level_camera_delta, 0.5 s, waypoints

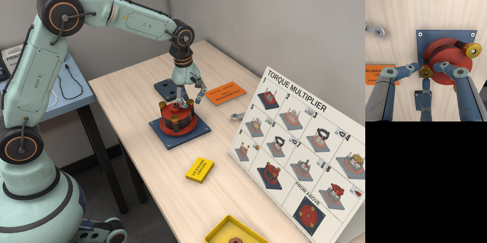R -70 694 988, 1 100 1, -100 1 5, 35, tips 0 -25 146, 22 13 147, -23 13 147. Base. Camera 791, -8 62 78, 99 14 0

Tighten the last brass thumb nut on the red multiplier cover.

R500500500500464500475t500504500i492494500m505496499 B500500500
